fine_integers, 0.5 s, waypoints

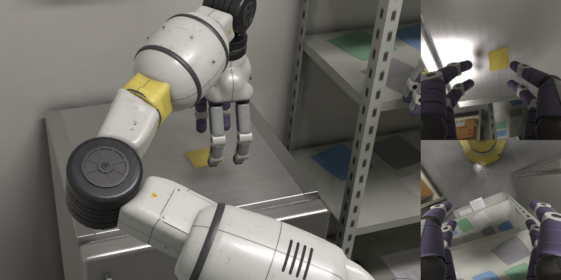R 571 0 1031, 0 0 -100, 17 99 0, 202, tips 29 -117 235, 29 116 235, -29 116 235, -29 -116 235. L 633 543 922, 9 0 -100, 99 9 9, 99, tips 30 62 235, 29 -62 234, -29 -62 235, -29 62 235. Camera -634 766 1768, 82 -13 -55, -14 -99 3
57141,-4,103106,-2636,-31302,16,20170,2948,-11660,23465,2948,11637,23472,-2948,11637,23472,-2948,-11637,23472,63258,54306,92184,20772,22715,949,9884,2970,6230,23458,2948,-6213,23449,-2948,-6234,23476,-2948,6236,23480

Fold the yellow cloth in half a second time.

57124,-15,103120,-2635,-31300,-3,20170,2948,-11659,23465,2948,11634,23473,-2948,11634,23473,-2948,-11634,23473,63216,56830,97546,21219,23132,-17,9953,2970,6271,23460,2948,-6281,23450,-2948,-6301,23477,-2948,6307,23481
